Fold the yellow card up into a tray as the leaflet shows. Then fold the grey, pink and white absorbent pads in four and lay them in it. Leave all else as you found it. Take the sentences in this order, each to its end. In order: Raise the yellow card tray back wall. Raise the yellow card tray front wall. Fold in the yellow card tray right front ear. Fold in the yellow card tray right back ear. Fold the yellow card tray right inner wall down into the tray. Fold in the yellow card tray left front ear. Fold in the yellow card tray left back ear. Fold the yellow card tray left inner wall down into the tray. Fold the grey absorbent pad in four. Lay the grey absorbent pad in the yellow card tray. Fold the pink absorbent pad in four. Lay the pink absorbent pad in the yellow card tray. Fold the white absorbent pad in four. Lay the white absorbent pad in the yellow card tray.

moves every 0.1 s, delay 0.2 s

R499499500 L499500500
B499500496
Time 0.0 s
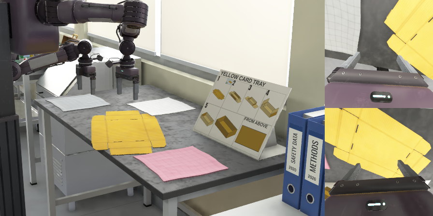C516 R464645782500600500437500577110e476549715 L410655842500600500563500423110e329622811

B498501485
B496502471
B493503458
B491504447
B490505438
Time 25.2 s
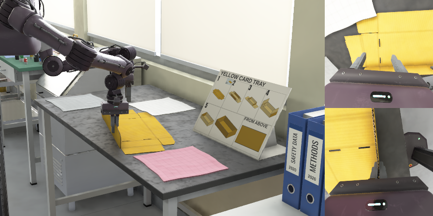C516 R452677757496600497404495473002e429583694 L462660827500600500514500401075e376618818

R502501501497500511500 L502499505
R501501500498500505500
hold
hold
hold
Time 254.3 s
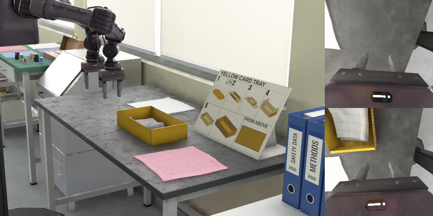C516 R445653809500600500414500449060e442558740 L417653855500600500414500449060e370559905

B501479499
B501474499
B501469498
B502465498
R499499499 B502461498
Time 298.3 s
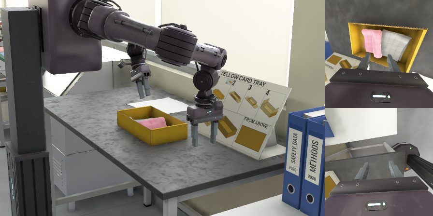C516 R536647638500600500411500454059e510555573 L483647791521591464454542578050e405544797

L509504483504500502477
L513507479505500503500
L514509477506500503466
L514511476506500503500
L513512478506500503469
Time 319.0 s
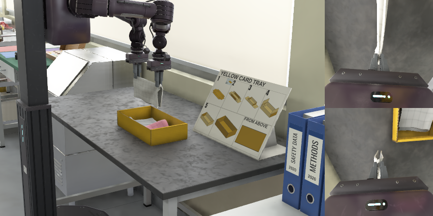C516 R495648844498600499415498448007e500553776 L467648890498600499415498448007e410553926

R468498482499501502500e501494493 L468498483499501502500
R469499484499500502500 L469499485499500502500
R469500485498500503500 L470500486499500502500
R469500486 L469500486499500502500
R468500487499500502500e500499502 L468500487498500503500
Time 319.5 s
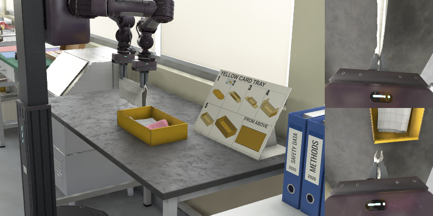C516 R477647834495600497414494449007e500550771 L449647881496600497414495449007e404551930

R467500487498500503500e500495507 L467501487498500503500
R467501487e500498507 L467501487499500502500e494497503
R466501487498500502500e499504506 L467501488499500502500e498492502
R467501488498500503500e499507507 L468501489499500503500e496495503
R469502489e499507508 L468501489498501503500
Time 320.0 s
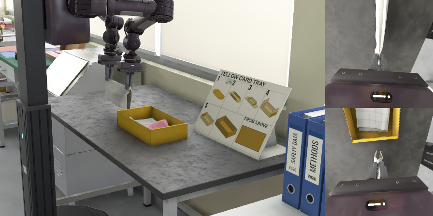C516 R460648827492600495414490449007e500550772 L432648873492600495415490449007e399551932

R470502489499500502500 L469501490
R471501490499500503500 L472502491499500502500
R473501492 L474502491499500503500
R477501493499500502500 L477501493
R480501493498500502500 L479501494499500502500
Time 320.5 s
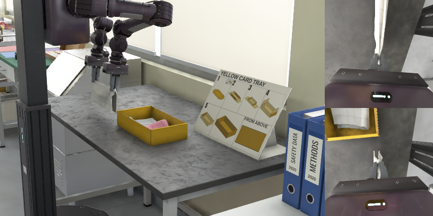C516 R443649821487599493415486450007e500554776 L415649868488599492415486450007e395552934

R484501495 L483501495499500502500
R487501496499500501500 L487501496499500502500
R492501497 L492501497
hold
L500499499
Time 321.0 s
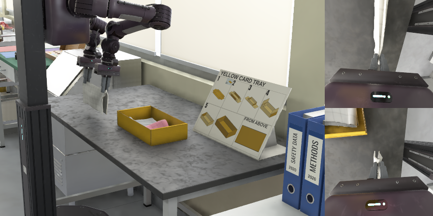C516 R434649819486599491415483450007e498558781 L406650865485598491415483450007e392554935

R500499499
hold
hold
R499500499500500501500
hold
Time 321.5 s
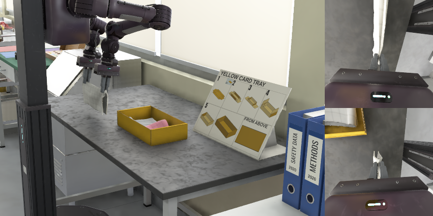C516 R434649819486599491415483450007e498559782 L406650865485598491415482450007e392555935

hold
hold
hold
hold
hold
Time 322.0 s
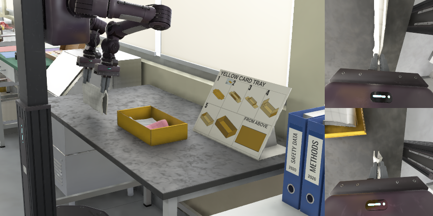C516 R434650819485598491415483450007e498559781 L406650865485598491415482450007e392555935

hold
hold
hold
hold
hold
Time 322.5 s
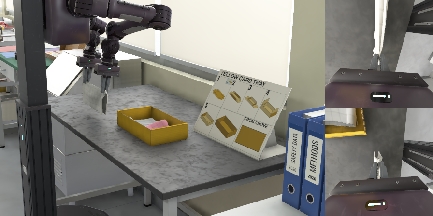C516 R434650819485598491415483450007e498559781 L406650865485598491415482450007e392555935

hold
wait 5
R502505500498500502500 L501506501499500502500
R505511502497500504500 L504512502498500504500
R507514504497500506500 L507514504496500506500
R509515504496500507500 L509514505496500507500
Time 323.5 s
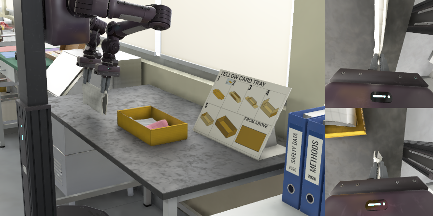C516 R434651819484598490415481450007e498559781 L407651866484598490415481450007e392555935

R511513505496500508500 L511512506496500508500e509501497
R512511506496500508500 L512510506495500508500e510501496
R514510508495500508500 L514510508495500508500e511503495
R515510509495500508500 L515510509496500508500e514504493
R516511509496500508500 L516512509496500508500e516507491
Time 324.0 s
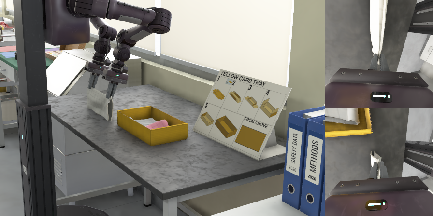C516 R440658822471594483419467452007e498562779 L412658869471594483419467452007e395557933

R517513509496500508500 L516514509495500508500e518508489
R516515508495500508500 L516515509496500508500e520508487
R516516508495500507500 L516515509496500507500
R515515508496500506500 L515515509496500507500
R515514508496500506500 L514515509497500507500
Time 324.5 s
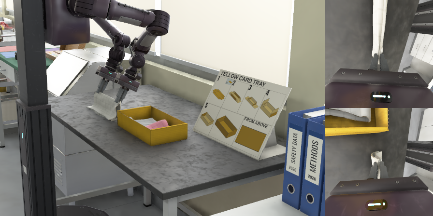C516 R449666828457587475425450456007e496565785 L422666875458587475425451456007e404561928

R514515507496500506500 L513514507497500506500
R513514507497500506500 L513514507497500505500
R512514506497500505500 L512514507497500506500
R511514505496500505500 L510513506497500506500
R509512504497500505500 L509512505497500505500
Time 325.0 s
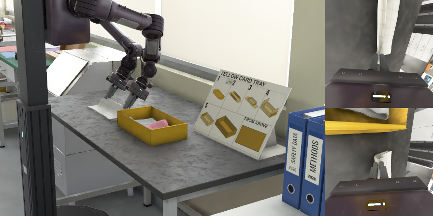C516 R458674833447579469432438460007e489571798 L430674880448579469432439460007e415568918

R507508504498500504500e474507529 L507509504498500503500
R503504502e483502519 L503504501
Re492500507 L499500500500500501500
hold
R499499497
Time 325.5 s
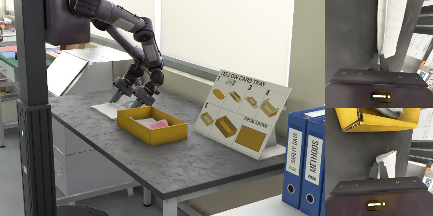C516 R463680836441573465437431463007e478575812 L435680882442573465437432463007e423574905

hold
hold
hold
hold
R498498497
R497498496 L497498498
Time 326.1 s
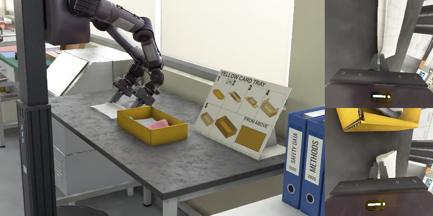C516 R463680836441573465437432463007e478575812 L435680882441573465437432463007e424575904

R498498496
R498498497
hold
hold
hold
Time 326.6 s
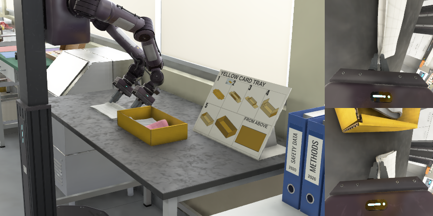C516 R463680835441573465437432463007e479575811 L435680882442573465437432463007e424574904

R498499498500500500525 L498498499500500500525
R498498497
hold
L497499498
hold
hold
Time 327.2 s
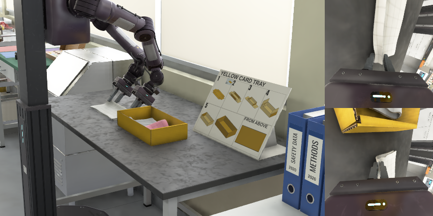C516 R463680835441573466437432463014e480575810 L435680882441573465437432462031e424574904

hold
hold
R498499499 L498500499
R497498498 L497499498
R496497498 L497498498
R497495498 L496495497
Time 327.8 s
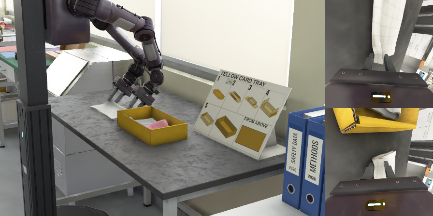C516 R462680835441573465437432463032e480575811 L435680882442573465437432462031e423574905

R498492498 L498492498
R502490500 L502490501e505490499
R507488503 L506488504e509487496
R510485505 L509485505
R511483505e499487509 L511483506
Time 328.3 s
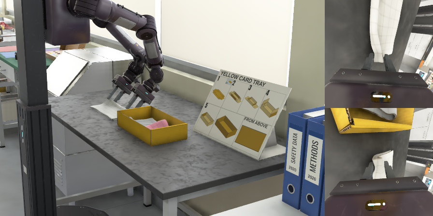C516 R463676835441573465437432463032e482572809 L435676882442573465437432463032e423571907

R510481505e500484509 L511481506e509486494
R507483503e500487507 L507483504e509486495
R503490501 L502490501
hold
R498499498
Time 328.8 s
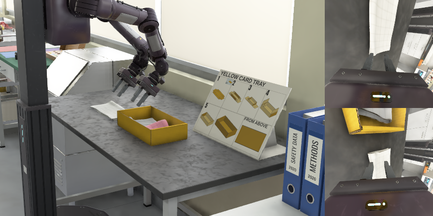C516 R469668839441573465437432463032e483565812 L441668886442573465437432463032e427563906

hold
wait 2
R499500499 L499499499
L499500499
hold
hold
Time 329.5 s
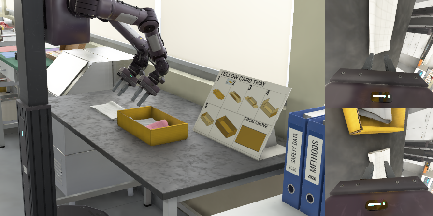C516 R469668839441573465437432463032e483565812 L441668886442573465437432463032e427563906

R496497499502497499503 L495497502501500498503
R494496500504493499505 L491495505502500497504
R493495501505491499500 L489494507503500496500
R492495501505490498507 L489494507503500495506
R492496501505490498500 L488493508503500494500
